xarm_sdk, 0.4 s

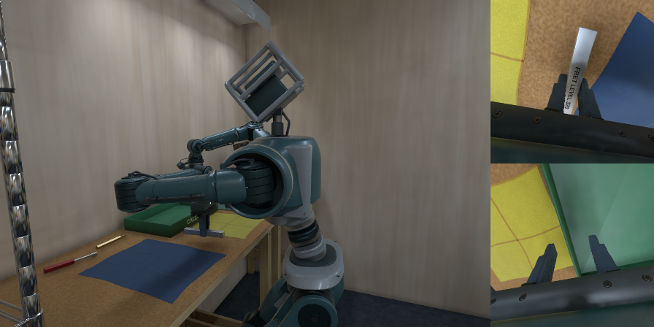R 429 -261 120, 1 4 -100, 98 -18 0, 50. L 295 -29 45, 0 0 -100, 2 100 0, 18. Base. Camera -114 898 434, 26 -95 -14, -96 -26 -2
right.set_servo_cartesian([429.4, -261.0, 120.3, -179.9, -2.3, 79.4])
right.set_gripper_position(384)
left.set_servo_cartesian([294.7, -29.0, 44.7, -179.9, 0.0, 178.8])
left.set_gripper_position(139)
base.move(0.0, 0.0, 0.0)

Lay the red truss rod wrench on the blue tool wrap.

right.set_servo_cartesian([429.5, -261.0, 120.3, -179.9, -2.3, 79.4])
left.set_servo_cartesian([323.6, 14.7, 58.4, -179.9, 0.0, 153.1])
left.set_gripper_position(67)
